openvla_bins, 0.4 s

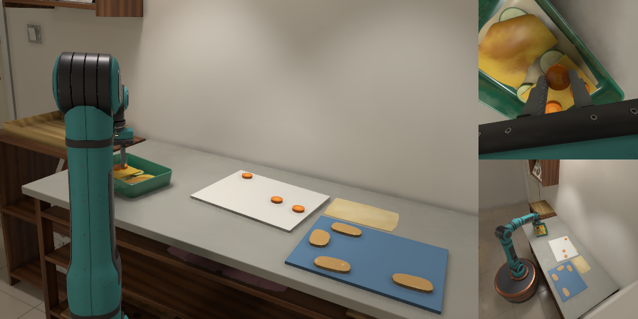R -411 16 1463, -6 94 33, -93 7 -37, 32. Camera 600, 7 -94 -33

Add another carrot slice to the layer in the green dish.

127 144 134 128 128 128 72
